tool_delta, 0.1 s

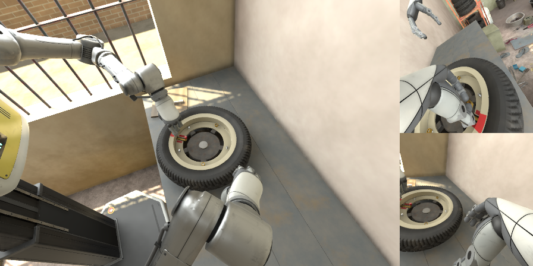R 15 512 183, -27 94 20, 59 0 80, 80, tips 11 2 134, 25 99 135, 7 99 135, -11 100 131. L -187 626 479, 0 100 1, -55 -1 83, 0, tips 18 -41 122, 19 -63 124, 7 -48 69, -11 -46 61. Base. Camera 768, -10 80 59, 99 12 0

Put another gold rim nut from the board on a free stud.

R499500500500500500499t500501500i500500500m500500500r500500500 L512459512501501532501t500495498i501504498m500500500r500500500 B500500500
